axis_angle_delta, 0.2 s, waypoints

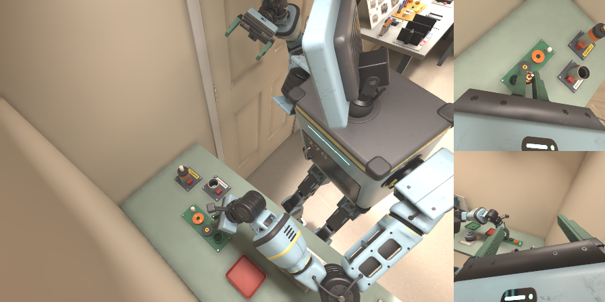R 192 -366 1364, 89 46 -7, 44 -79 44, 110. L 516 -64 980, 44 -40 -80, -67 -74 0, 13. Camera 579 267 1841, -23 -53 -82, -86 50 -8

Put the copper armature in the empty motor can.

right position: 0.0 0.0 0.0
left position: -2.0 -4.4 1.0; gripper: 0.0
